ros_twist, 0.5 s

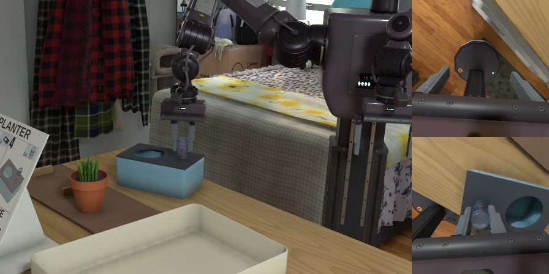R 219 -493 119, 0 0 -100, 0 -100 0, 28. L 308 -10 172, 0 0 -100, 0 -100 0, 110. Base. Camera 1684 -286 608, -95 -10 -30, -11 99 4

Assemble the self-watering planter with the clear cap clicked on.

right_twist: {linear: {x: 0.000, y: 0.001, z: -0.017}, angular: {x: 0.00, y: -0.01, z: 0.00}}
right_gripper: {position: 0.000}
left_twist: {linear: {x: -0.001, y: 0.001, z: 0.000}, angular: {x: 0.00, y: 0.00, z: 0.00}}
left_gripper: {position: 0.110}
cmd_vel: {linear: {x: 0.000, y: 0.000}, angular: {z: 0.000}}
